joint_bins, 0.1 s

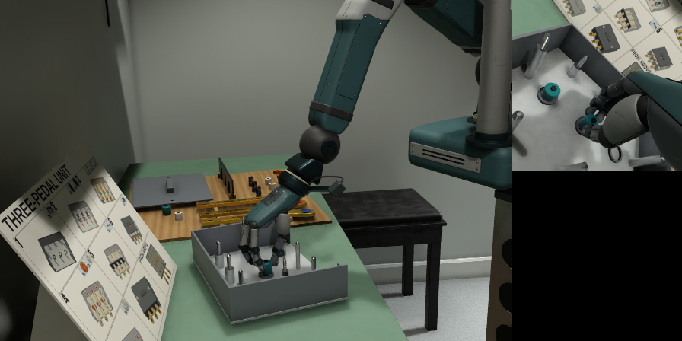R joints -84 45 112 -17 1, 104 556 817, -1 4 -100, 13 99 4, 12, tips 15 35 124, 25 62 125, 6 62 125. Torso joints 640. Base. Camera -758 1020 1261, 86 -44 -27, -47 -88 -4

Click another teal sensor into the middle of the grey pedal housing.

128 128 128 128 128 0 128 128 128 128 128 128 128 128 128 128 128 128 128
